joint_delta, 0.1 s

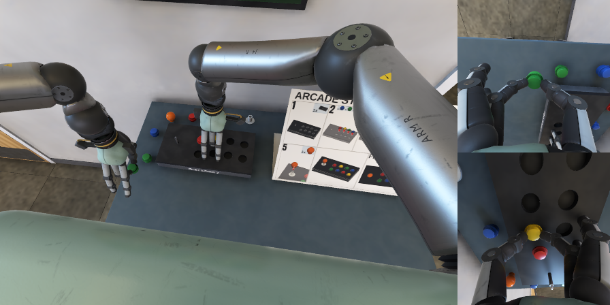R joints 91 -13 -117 63 -65 12 -11, 527 115 859, 1 1 -100, -100 1 -1, 19, tips 0 -19 145, 23 78 145, 0 17 146, -23 78 145. L joints 99 72 -119 127 -72 -10 -37, 369 346 886, 0 0 -100, 100 -1 0, 18, tips 0 20 144, 23 -77 145, 0 -16 146, -23 -84 143. Torso joints 768. Base. Head 8 60. Camera 119 12 1478, 50 7 -87, 14 -99 0

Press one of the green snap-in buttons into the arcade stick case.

R500502501503500501500485t500511496i500501499m500480491r500500500 L501501501502499500501485t500490497i500500500m500517493r500496497 B500500500 E500499
